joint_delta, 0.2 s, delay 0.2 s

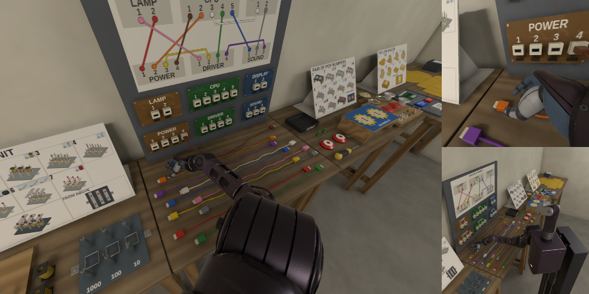R joints -2 34 20 80 67 -40 18, 491 -414 898, 48 55 -68, 77 -63 4, 17, tips 12 19 104, 13 60 106, 5 36 62, -8 34 55, -18 33 50. Torso joints 768. Base. Head -65 43. Camera 85 -78 1495, 31 -66 -68, -90 -43 0

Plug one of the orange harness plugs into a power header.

R529477473445523531434501t500500500i500500500m500500500r500500500l500500500 B500500500 E501500
